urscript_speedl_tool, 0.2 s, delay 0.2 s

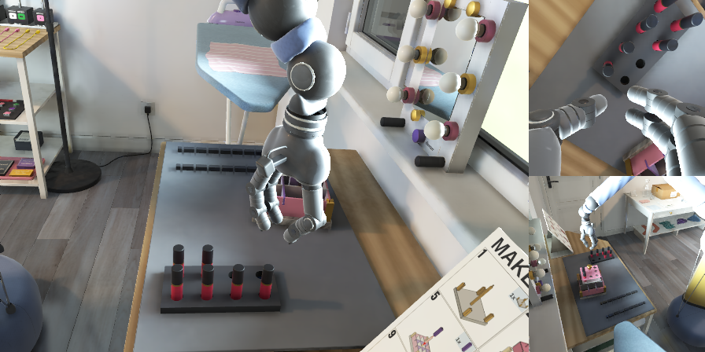R 73 420 581, -5 100 6, -71 -8 70, 24, tips 0 -24 177, 15 22 178, -15 23 178. Base. Camera 1337, 5 50 87, 99 -11 0

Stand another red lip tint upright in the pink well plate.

speedl(in_tool([0.016, -0.012, 0.058, 0.01, 0.01, 0.00]), a=5)
rq_move(215)
set_thumb([0.000, 0.000, 0.000])
set_index([0.000, 0.000, 0.000])
set_middle([0.000, 0.000, 0.000])
set_base([0.000, 0.000, 0.00])
